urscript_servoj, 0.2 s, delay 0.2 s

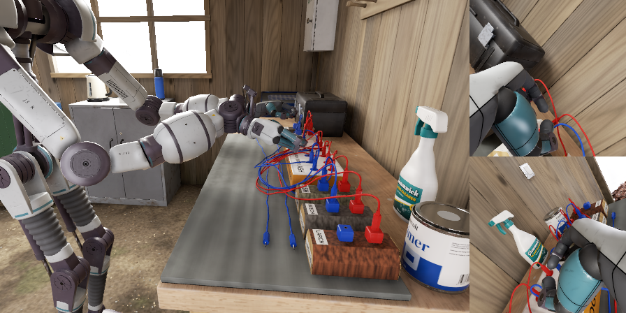R joints 39 3 -35 81 -47 -72 143, 875 -59 135, 92 13 -37, 15 -99 3, 5, tips 24 40 133, 27 77 135, 9 54 93. L joints 31 31 -19 85 3 -23 114, 881 317 142, 76 -61 -23, -63 -77 -2, 5, tips 24 -40 133, 26 -77 135, 9 -54 93. Torso joints 567. Base. Camera 741 -882 377, -9 94 -33, 100 9 0
servoj([0.6850, 0.0517, -0.6113, 1.4083, -0.8131, -1.2622, 2.4924]) # right
rq_move(243) # right
set_thumb([0.024, 0.040, 0.133]) # right
set_index([0.027, 0.077, 0.135]) # right
set_middle([0.009, 0.054, 0.093]) # right
servoj([0.5424, 0.5436, -0.3346, 1.4793, 0.0447, -0.3935, 1.9923]) # left
rq_move(244) # left
set_thumb([0.024, -0.040, 0.133]) # left
set_index([0.026, -0.077, 0.135]) # left
set_middle([0.009, -0.054, 0.093]) # left
set_torso([0.567])
set_base([0.000, 0.000, 0.0000])

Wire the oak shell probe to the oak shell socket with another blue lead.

servoj([0.7048, 0.2480, -0.6718, 1.6275, -0.5471, -1.3221, 2.1523]) # right
rq_move(248) # right
set_thumb([0.024, 0.041, 0.133]) # right
set_index([0.027, 0.075, 0.135]) # right
servoj([0.6150, 0.7829, -0.5319, 1.5773, 0.2208, -0.4892, 1.8770]) # left
rq_move(247) # left
set_thumb([0.024, -0.042, 0.133]) # left
set_index([0.026, -0.075, 0.135]) # left
set_middle([0.009, -0.054, 0.092]) # left
